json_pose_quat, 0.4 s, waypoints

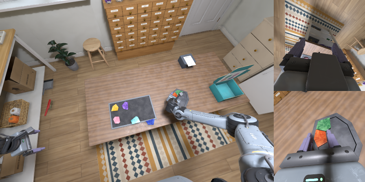R 474 -410 901, 54 -56 -63, -72 -70 0, 49. L 337 525 1094, 10 -5 -99, 95 31 8, 94. Head -13 66. Camera 218 -14 1758, 40 -9 -91, -23 -97 0
{"right": {"position": [0.474, -0.410, 0.901], "rotation": [0.167, 0.830, -0.352, 0.399], "gripper": 0.049}, "left": {"position": [0.337, 0.525, 1.094], "rotation": [0.054, 0.589, 0.806, 0.008], "gripper": 0.094}, "head": [-0.235, 1.151]}

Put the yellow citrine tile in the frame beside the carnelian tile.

{"right": {"position": [0.475, -0.398, 0.933], "rotation": [0.161, 0.836, -0.339, 0.399], "gripper": 0.083}, "left": {"position": [0.338, 0.525, 1.094], "rotation": [0.054, 0.589, 0.807, 0.008]}}
